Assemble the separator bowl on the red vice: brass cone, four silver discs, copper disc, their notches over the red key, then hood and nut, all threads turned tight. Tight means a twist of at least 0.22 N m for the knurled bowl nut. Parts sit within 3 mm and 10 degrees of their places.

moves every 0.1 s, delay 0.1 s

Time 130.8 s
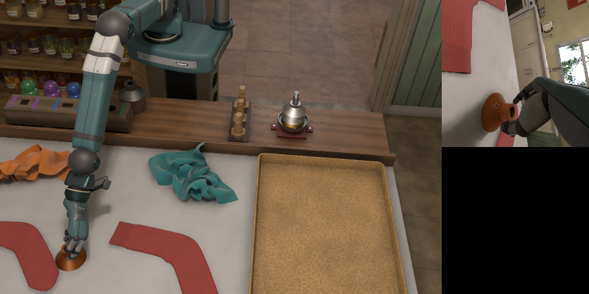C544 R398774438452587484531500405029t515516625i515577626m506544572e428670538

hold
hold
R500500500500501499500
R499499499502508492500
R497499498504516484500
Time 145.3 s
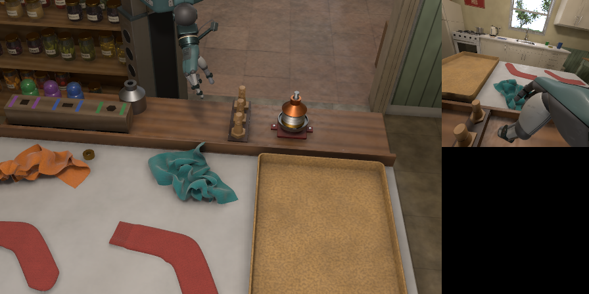C544 R481739565546586479458500409042t515508624i515586626m506544574e457628660

R437506518501510502500
R438507522501510502500i500499500
R439507525501510502500
R441507528502510502500
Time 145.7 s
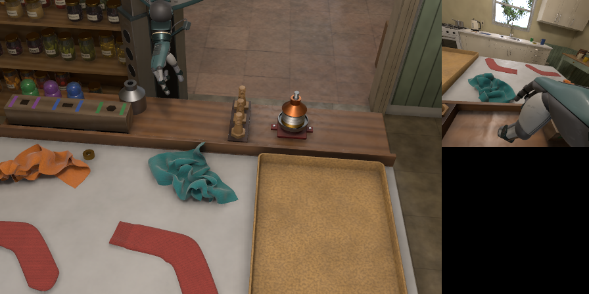C544 R455742574540588474445500416042t515508624i515585626m506544574e448625664

R443507531502510502500
R444507534502510502500
R447507536502511502500
R452510536502510502500
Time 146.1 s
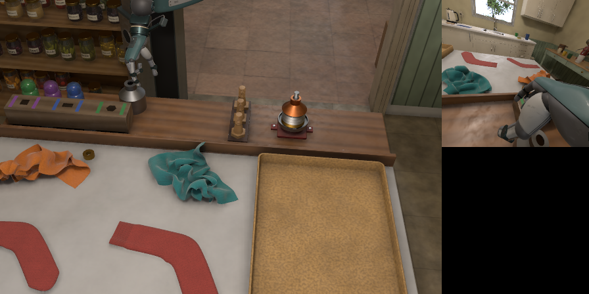C544 R432745589533590470433500426042t515508624i515585626m506544574e440622669

R461514532501508502500
R475520521501505502500
R488523510501502501500
R495516503
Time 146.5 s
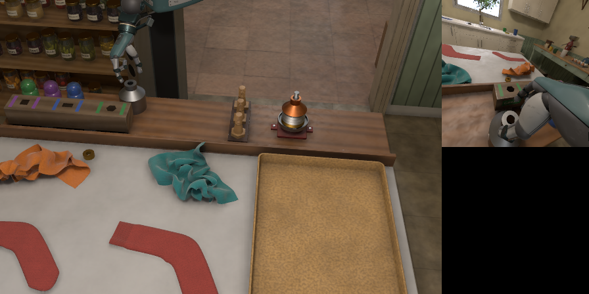C544 R421751598529590469427500432042t515508624i515585626m506544574e435623669

hold
hold
hold
hold
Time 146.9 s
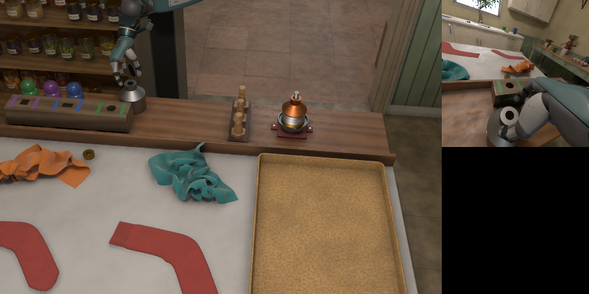C544 R420754598529591469427500432042t515508624i515585626m506544574e434625666

hold
R500506500t500505500i500496500
R500513500
R500516499i500496500
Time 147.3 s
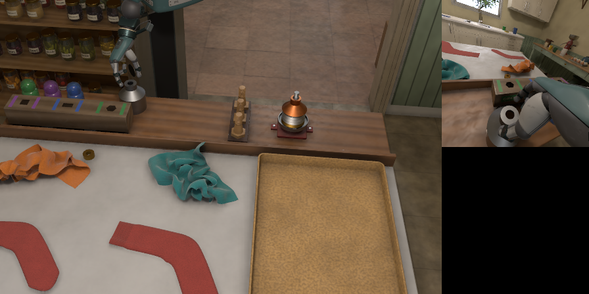C544 R420757598529591469427500432037t516511624i515582626m506544574e433627664

R499514499t499504500i500496500
R500508500i500495500
Rt500503500i500495500
Rt500504500i500494500
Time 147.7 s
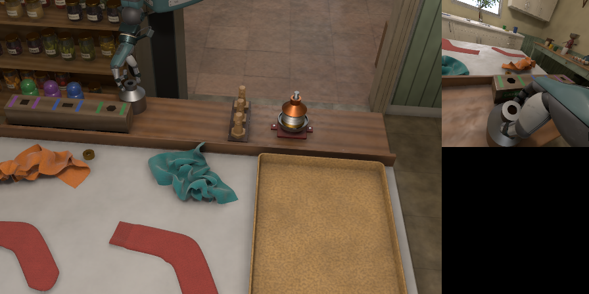C544 R420761598529591469427500432030t515515624i515577626m506544574e432630660

Rt500504500i500494500
Rt500504500i500494500
Rt500504500i500499500
R500500501t501500500i500497499
Rt501508499i501488498m500500499
Rt501517497i502479495m500500497
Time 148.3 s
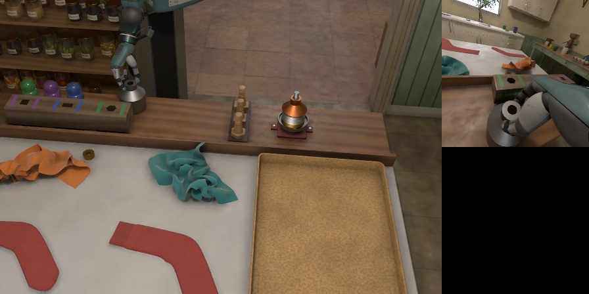C544 R420761598529591469427500432025t515518624i515573626m506544574e432630660

Rt501524494i503475493
R500499500m500500497
R500497500t502526493i504476492m500500497
R500491500m500500497
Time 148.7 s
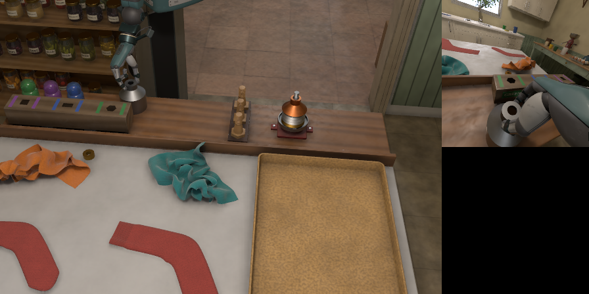C544 R420760598529591469427500432022t515519624i514570625m507544570e432630661

R500483499t502525494m500500497
R502472498
R504462496500499500500m500500497
R507452494500498500500
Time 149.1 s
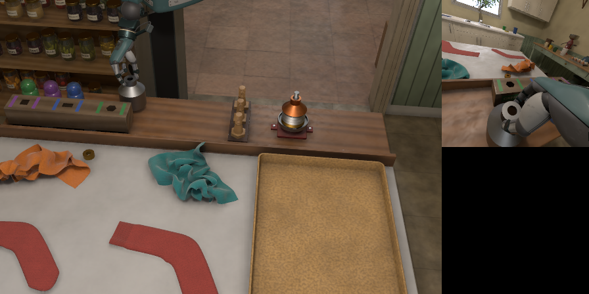C544 R421752598529591469427500432022t514520624i515570625m507544567e435623669

R509445491500497500500m500500497
R512441489500497500500
R515441487500496500500
R523447482500494500500m500501499
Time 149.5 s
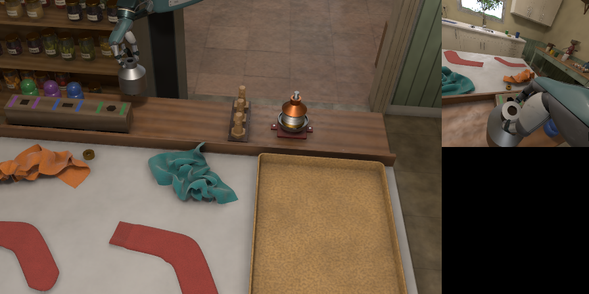C544 R425729594530591470430500429022t514520624i515570625m507544563e442614688

R532456475500492500500
R543472469500490500500
R550487466500488500500
R554496467500488500500
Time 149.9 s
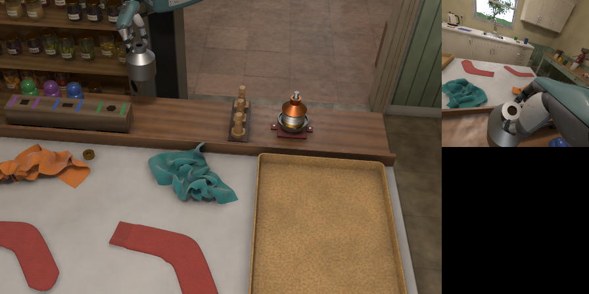C544 R437714585533591474438500421023t514520624i515570625m507545563e445613691

R557498469499488499500
R559499473499488499500
R561500477500488500500
R562500479500488499500
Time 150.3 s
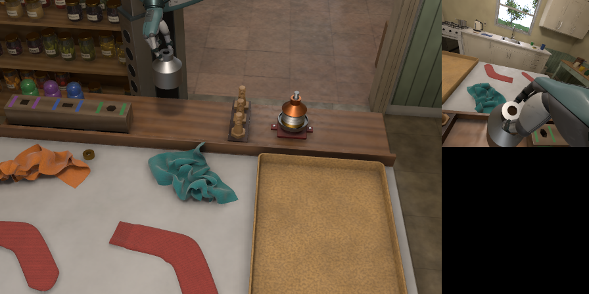C544 R463713570537591482455500411023t514520624i515570625m507545563e451617679

R562500482499489499500
R563500486499489499500
R564500489499489499500
R564500491500489499500
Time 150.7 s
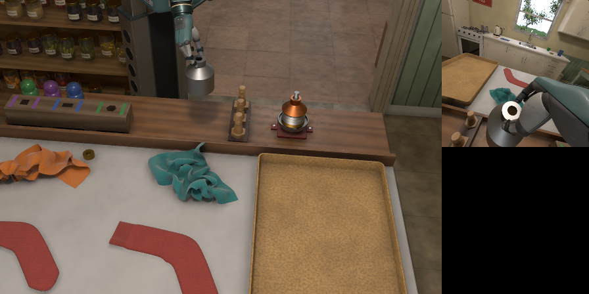C544 R485713564540591487469500405023t514520624i515570625m507545563e456620673

R565500493500489499500
R565500497499490499500
R564500500499490499500
R564499503500490500500t504525494i504476493
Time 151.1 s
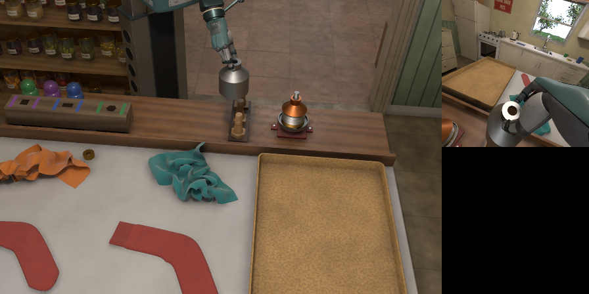C544 R515713560542591494486500401023t514520624i515570625m507545563e467627665

R564499505500490500500
R563500508499490499500
R561500511499491499500
R554499511500492499500
